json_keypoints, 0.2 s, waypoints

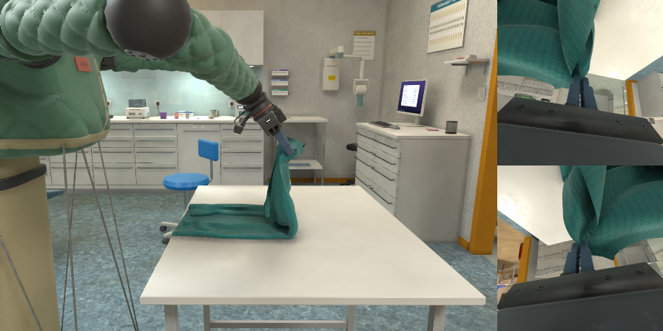R 749 -126 1059, 58 -2 -81, 4 100 0, 4. L 757 119 1058, 59 -3 -81, 4 100 0, 4. Base. Camera 634 -1151 1228, 0 98 -20, 100 0 0
{"right": {"points": [678.9, -123.4, 1156.4, 748.6, -138.2, 1059.1, 749.5, -114.1, 1059.1]}, "left": {"points": [686.9, 122.3, 1154.6, 757.8, 131.1, 1057.5, 756.9, 107.1, 1057.6]}, "base": [0.0, 0.0, 0.000]}

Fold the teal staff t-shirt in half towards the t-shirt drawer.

{"right": {"points": [692.8, -118.8, 1156.8, 762.6, -131.6, 1059.6, 763.4, -111.6, 1059.6]}, "left": {"points": [700.5, 126.9, 1155.0, 771.6, 136.5, 1058.0, 770.6, 110.9, 1058.1]}, "base": [-12.4, -3.5, 0.000]}
